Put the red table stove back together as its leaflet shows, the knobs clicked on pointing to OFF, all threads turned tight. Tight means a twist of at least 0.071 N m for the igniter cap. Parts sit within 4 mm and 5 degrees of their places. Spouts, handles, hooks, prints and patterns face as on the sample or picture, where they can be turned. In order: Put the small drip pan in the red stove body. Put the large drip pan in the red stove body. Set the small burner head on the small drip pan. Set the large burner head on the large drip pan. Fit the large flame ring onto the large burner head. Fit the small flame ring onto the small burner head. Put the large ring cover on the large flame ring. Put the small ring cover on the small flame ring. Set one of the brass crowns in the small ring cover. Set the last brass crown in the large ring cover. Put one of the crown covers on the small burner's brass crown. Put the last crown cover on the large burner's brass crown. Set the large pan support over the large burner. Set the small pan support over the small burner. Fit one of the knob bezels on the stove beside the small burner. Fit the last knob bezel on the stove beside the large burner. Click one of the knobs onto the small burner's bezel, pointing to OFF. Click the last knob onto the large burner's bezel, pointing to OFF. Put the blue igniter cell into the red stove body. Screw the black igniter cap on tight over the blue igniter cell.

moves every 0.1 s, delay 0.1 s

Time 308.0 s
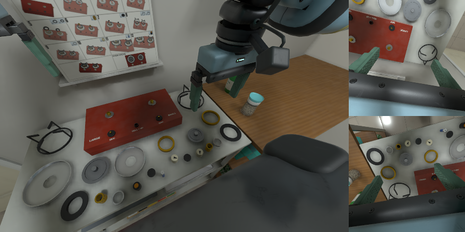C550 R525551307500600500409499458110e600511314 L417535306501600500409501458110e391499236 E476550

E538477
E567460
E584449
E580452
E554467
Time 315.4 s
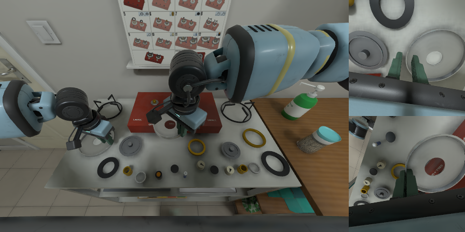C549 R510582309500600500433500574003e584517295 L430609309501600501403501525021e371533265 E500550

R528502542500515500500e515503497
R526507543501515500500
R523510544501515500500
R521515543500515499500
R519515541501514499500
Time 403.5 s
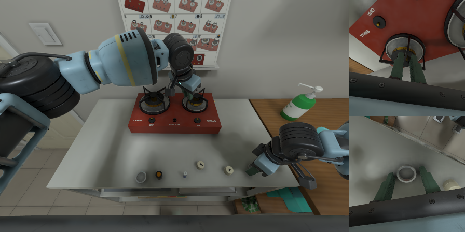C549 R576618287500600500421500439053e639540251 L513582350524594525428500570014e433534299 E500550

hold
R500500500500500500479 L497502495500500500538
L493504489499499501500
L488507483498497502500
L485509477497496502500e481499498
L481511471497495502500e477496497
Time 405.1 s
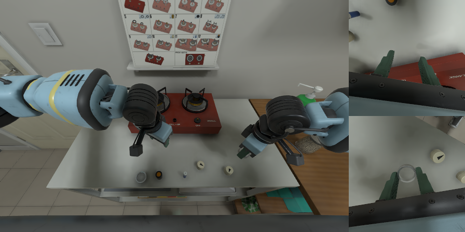C549 R561604301500600500421500439037e627532271 L482601301507599511413501549052e401538290 E500550

R464485532e466490534 L474517460494494503500
R463487533e465491531 L476517462495494503500
R463488533 L480515468496495502500
R463491533 L486514477496496501500
R463493533 L491511486497497501500
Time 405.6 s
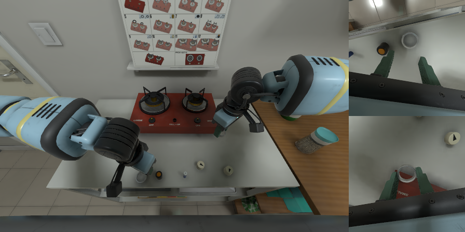C549 R541596318499600500421500439037e606527288 L470610281502600502408501539052e393543286 E500550

R466498530 L496506493
R471502526
R480507518 L500500500
R489510510
R496508504
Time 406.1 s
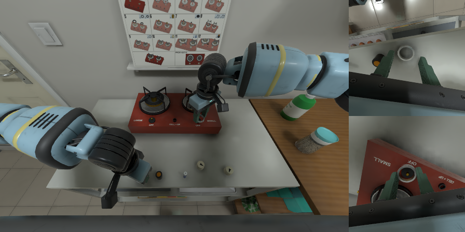C549 R526596331500600500421499439037e592529295 L468612279501600500407501537052e392544285 E500550

hold
hold
hold
R501501501
R501503501
R501505501
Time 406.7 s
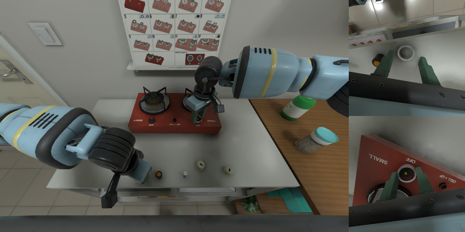C549 R525598332499600500421500439037e591530295 L468612279501600500407501537052e392544285 E500550

R500505500
R500505500
R500505500
hold
hold
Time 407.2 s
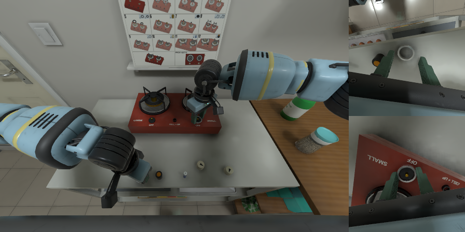C549 R525601333499600500421500439037e591532296 L468612279501600500407501537052e392544285 E500550

R500501500500500500510 L501504500
L501507500
L501509500
L501510500500500501500
R500496499 L500509500
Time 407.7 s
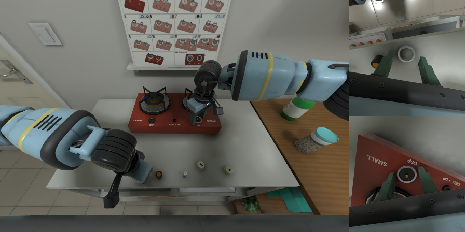C549 R525601333499600500421500439047e590532296 L468615279501600500407500537052e393547286 E500550

R500491500 L500507500
R500489500 L500505500
R500490500e500491499 L500504500
R500494500
hold
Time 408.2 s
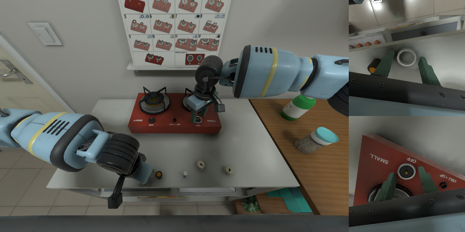C549 R525597332499600500421500439047e591529295 L468618279500600500407500537052e393548286 E500550

R500500500
hold
R501500499500500500495 L500500500500500500479
R503498495500502500500
R506496490500504500500
R510497482500506500500
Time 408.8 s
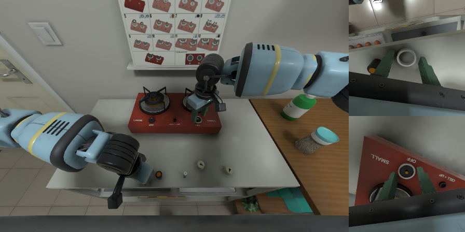C549 R526596331499600500420500440042e593528294 L468618279500600500407500537052e393548286 E500550

R514500475500508500500
R518504466500510500500
R521506460500511500500 L500499500
R523508457499513500500e531499481 L500494501
R524510456499514500500e530500480 L500488503
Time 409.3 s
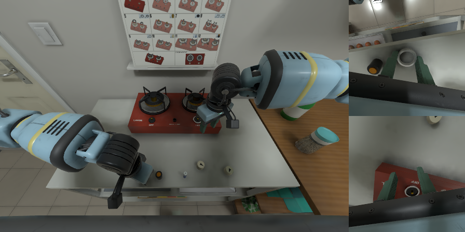C549 R534597316500600501412500453042e604527289 L468618279500600500407500537037e393548286 E500550

R524511455499513500500e529503479 L501483509
R523512455500513500500e528507480 L502480516
R521514459500513500500e525509480 L503478526
R519514465499511500500e520509482 L503477535
R514513475499508500500e516508486 L504478541
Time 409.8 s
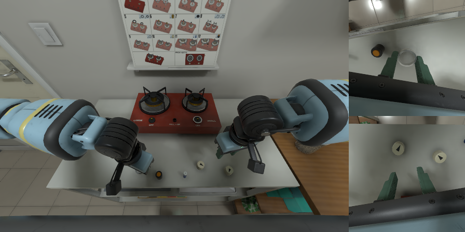C549 R547603292500600501403500477042e620530278 L469609286500600500407500537037e393542286 E500550

R508511484499506500500e509508492 L505480544
R504507492e503504497 L505482547
L505484547
R500500500500500500500 L505487547
L505491547
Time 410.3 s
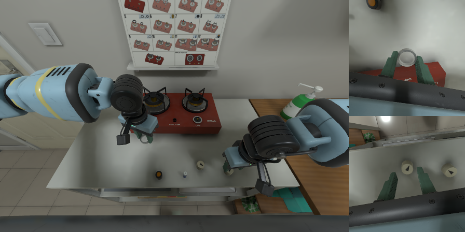C549 R551608284500600500401500486042e624533274 L471597313500600500407500537037e399536290 E500550

L505496545e518496508
L504501538501500501500
L503506526
L502510514
L500508506
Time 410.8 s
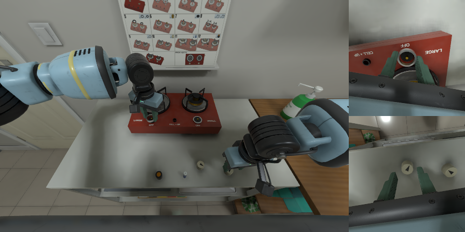C549 R551608284500600500401500486042e624533274 L473597332500600500407500537037e408536293 E500550

L500503501
hold
hold
hold
L500502500
L500503499500500499500
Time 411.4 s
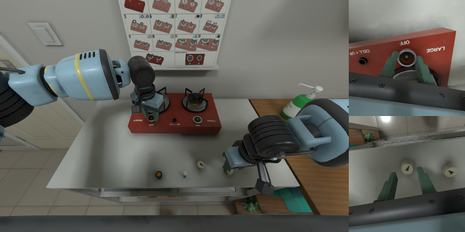C549 R551608284500600500401500486042e624533274 L474598333500600500407500537037e408537293 E500550

L500504499
L499505500
L500505500
L500505500
hold
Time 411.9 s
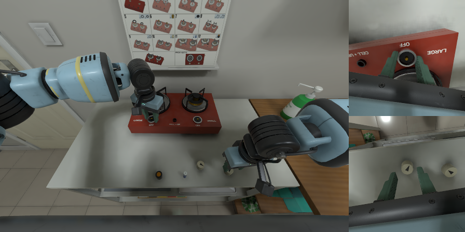C549 R551608284500600500401500486042e624533274 L473600333501600500407501537037e407538293 E500550

hold
R499505500 L500502500500500500510
R499510500
R500513500
R500514500 L500499500
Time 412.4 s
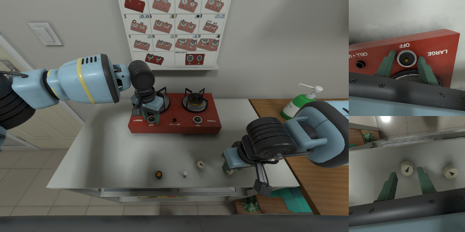C549 R551610284500600500401500486042e624534274 L473601333501600500407501537047e407539293 E500550

R499512500 L500495500
R500510500 L500491500
R500507500 L500490500
R500505500 L500491500
R500503500 L500494500
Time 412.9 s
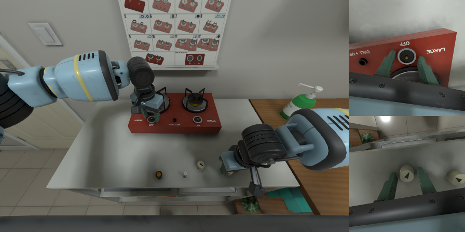C549 R551616284500600500401500487042e623538275 L473598333501600501407501537047e407537293 E500550

hold
hold
hold
R500500500500500500460 L501497496500498500495
R500500500500500500460 L503494491500495500500
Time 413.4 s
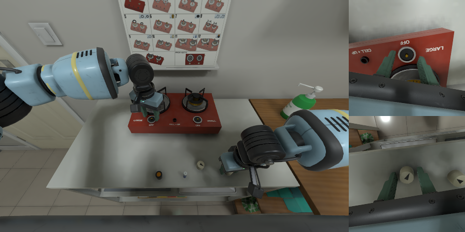C549 R551617284500600500401500487042e623538275 L473597332501600500407501537047e407537293 E500550

R500500500500500500463 L506495483500492500500
L508497476500490500500e498495499
L510499469499487500500e498495499
R500499500 L512501464499485500500e498496499
R499494501 L513503461500484500500
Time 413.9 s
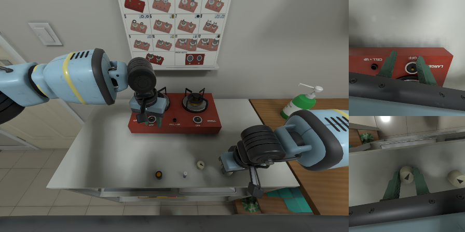C549 R551617284500600500401500487027e623538275 L479595318500600500401500516042e406534293 E500550

R498489504 L514504460500484499500
R495486510500498500500 L513506460499484499500
R491484518500496500500 L513506461499483500500
R486481526500493499500 L513508463499484500500e510501504
R483479531500490499500e480484517 L511509467499486500500
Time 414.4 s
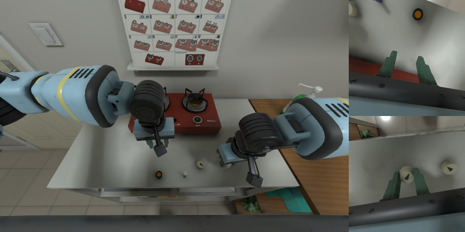C549 R548610290500600500402500482027e621535277 L486598299501600500401501488042e408536294 E500550

R481478536501488500500e478483516 L508510476500489500500
R480478538501487500500 L505509485500492500500
R479480539500487500500 L502505493
R479482540500488500500
R479483541501488500500
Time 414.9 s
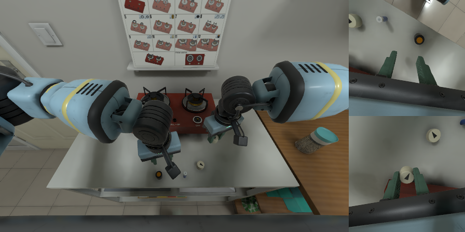C549 R537599310500600500408500460027e609528286 L489602289500600500404500473042e413537295 E500550

R478485541501488500500
R479490538500488500500
R483496533500490500500e472501512
R488503523501492500500e481502508
R494508512501495500500e489505505
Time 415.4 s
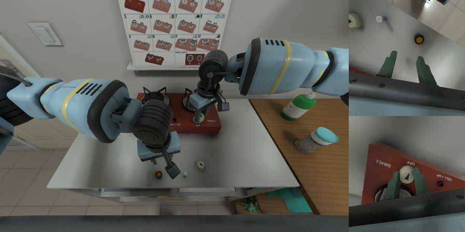C549 R526593330500600500419500442027e593527294 L489602289500600500404500473042e413537295 E500550

R498507505e496503502
hold
hold
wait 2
R501502500
R501504500
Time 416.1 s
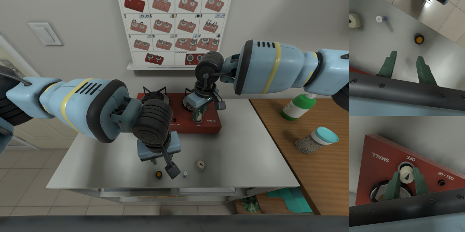C549 R525595332500600500421500439027e590528295 L489602289500600500404501473042e412537295 E500550

R500505500
R500504500
R500505500
R500506500500499501500
R500506500
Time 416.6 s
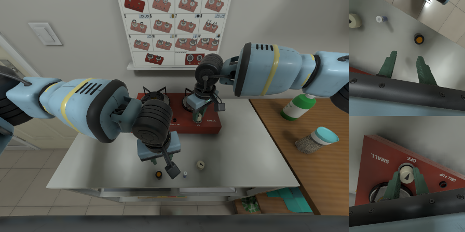C549 R525597332500600500421500439027e590529295 L489602289500600500404501473042e412537295 E500550

R499505500
R499507500
R499509500
R499510500
R499512500
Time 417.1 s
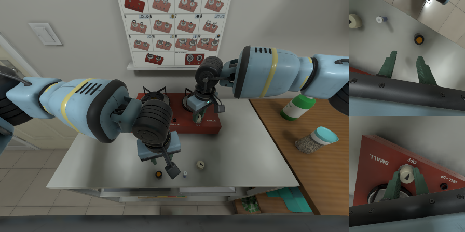C549 R525598333499600500421499439027e591530296 L489602289500600500404501473042e412537295 E500550

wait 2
R499509500
R499506500
R499502500
R499499500 L500500501
R499498500500500500500
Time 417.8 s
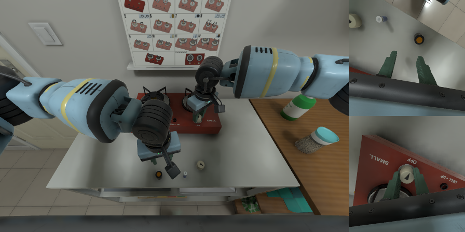C549 R525598332499600500421499439027e591530295 L489602289500600500404500473042e412537295 E500550

hold
hold
R500500500
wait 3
R500500500500500500510 L507501500
L515501500
L524501500
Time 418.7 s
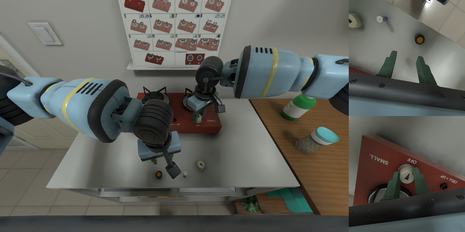C549 R525598332499600500421499439028e591530295 L490602289500600500404501473042e414537295 E500550

R500499500 L532502499
R500492500 L541504499
R500485500 L547506500e548504504
R500483500 L547507500e549503501
R500484500 L543509499
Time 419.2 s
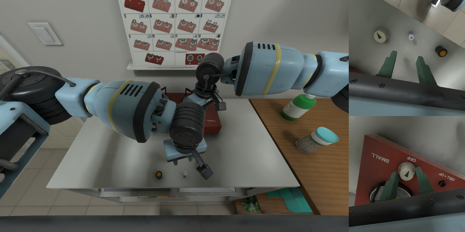C549 R525595332499600500421499439037e591528295 L509604289500600500404500473042e433539299 E500550

R500491500 L532510499
R500497500 L520510500
L509506501
hold
hold
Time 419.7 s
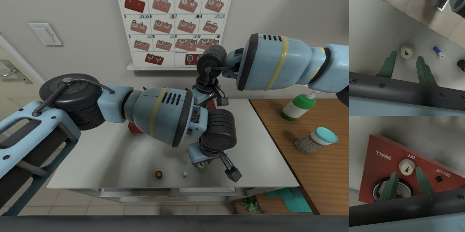C549 R525591332499600500421499439037e591526295 L524608290500600500404500473042e448543298 E500550

hold
L499507500
L499514500
L500517500
L501515500
L500512500
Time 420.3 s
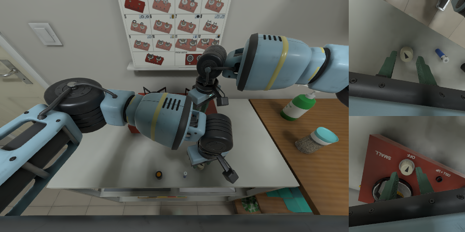C549 R525591332499600500421499439037e591526295 L524613290500600500404500473042e448546298 E500550

L500508500
L500504500
L500501500
hold
hold
R500500500500500500487 L500500500500500500460
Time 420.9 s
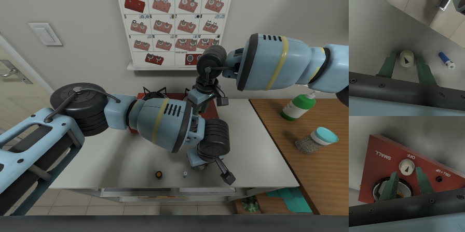C549 R525591332499600500421499439037e591526295 L524617290500600500404500473042e449548298 E500550

L500500500500500501460
L500500500500500501460
L500500500500500500500
hold
hold
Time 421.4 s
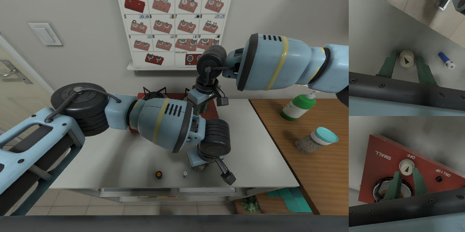C549 R525591332499600500421499439024e591526295 L524617290500600500404500473029e449548298 E500550

L500500500500500500471
hold
R503500499500502500500
R510500498500504500500
R519501496500507500500
R528502493500511500500
